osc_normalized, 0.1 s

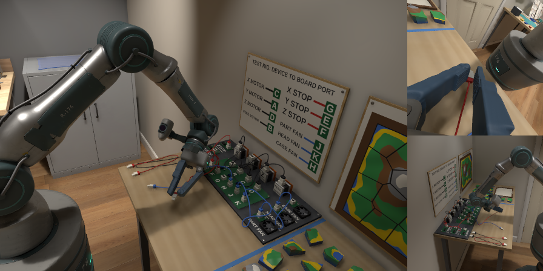R 412 131 75, -41 -73 -54, -90 41 13, 12. Base. Camera 431 -500 628, 9 87 -49, 100 -8 5

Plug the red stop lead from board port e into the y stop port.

[-0.024, 0.076, 0.089, 0.107, -0.100, -0.050, 1.00, 0.000, 0.000, 0.000]
